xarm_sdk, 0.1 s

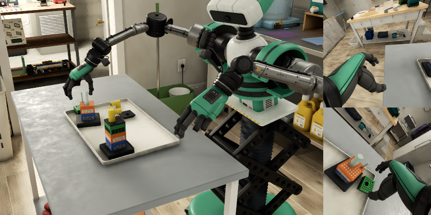R 673 -305 100, 1 -13 -99, 100 4 1, 71, tips 15 4 124, 24 90 125, 7 90 125, -10 41 66, -21 40 59. L 510 346 209, 19 -36 -91, -89 -45 -1, 71, tips 15 -3 124, 24 -90 125, 6 -90 125, -10 -41 66, -21 -39 60. Base. Camera 962 1161 685, -38 -83 -41, -91 42 -1
right.set_servo_cartesian([673.3, -304.7, 100.4, 179.6, 7.2, 92.5])
right.set_gripper_position(632)
right.move_thumb(15.4, 3.6, 124.0)
right.move_index(23.7, 89.7, 125.2)
right.move_middle(6.7, 90.2, 124.6)
right.move_ring(-9.7, 40.6, 65.7)
right.move_little(-21.1, 39.8, 58.6)
left.set_servo_cartesian([509.7, 345.8, 209.5, -179.6, -24.0, -63.3])
left.set_gripper_position(631)
left.move_thumb(15.3, -3.4, 124.3)
left.move_index(23.9, -89.9, 125.3)
left.move_middle(6.2, -89.5, 125.0)
left.move_ring(-9.9, -40.6, 66.4)
left.move_little(-21.5, -38.8, 59.6)
base.move(0.0, 0.0, 0.0)

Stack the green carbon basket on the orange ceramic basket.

right.set_servo_cartesian([673.7, -316.1, 78.1, 179.9, 11.2, 95.0])
right.set_gripper_position(633)
right.move_thumb(15.4, 3.9, 124.0)
right.move_index(23.7, 89.2, 125.1)
right.move_middle(6.7, 90.4, 124.6)
right.move_ring(-9.8, 40.6, 65.7)
right.move_little(-21.2, 38.8, 59.5)
left.set_servo_cartesian([509.8, 346.3, 209.1, -179.7, -24.0, -63.2])
left.set_gripper_position(634)
left.move_thumb(15.4, -3.3, 124.4)
left.move_index(24.0, -90.4, 125.2)
left.move_middle(6.3, -90.0, 125.0)
left.move_ring(-9.9, -40.7, 65.9)
left.move_little(-21.3, -38.7, 59.7)
base.move(0.0, -0.1, 0.0)
